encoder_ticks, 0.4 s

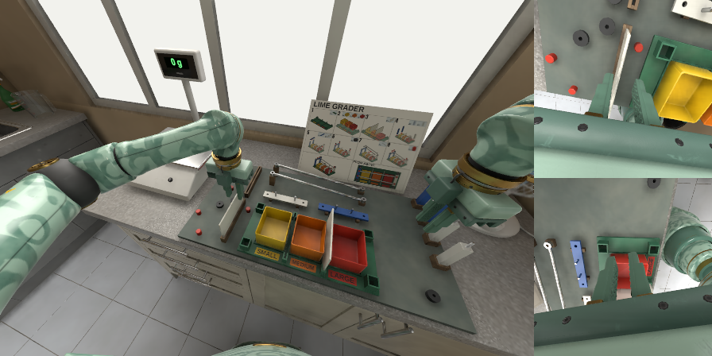R joints 124 74 -112 130 -115 109 -72, 343 -319 212, 0 0 -100, -100 0 0, 16. L joints 80 28 -76 97 119 -121 -87, 471 115 131, 0 0 -100, -24 -97 0, 26. Torso joints 401. Base. Camera 128 4 532, 72 3 -70, 4 -100 0
3455,2894,773,3521,738,3293,1234,16,2956,2371,1180,3151,3405,673,1062,26,401,0,0,2048

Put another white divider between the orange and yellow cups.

3455,2893,772,3521,738,3293,1234,16,2948,2379,1185,3146,3398,673,1039,26,401,0,0,2048
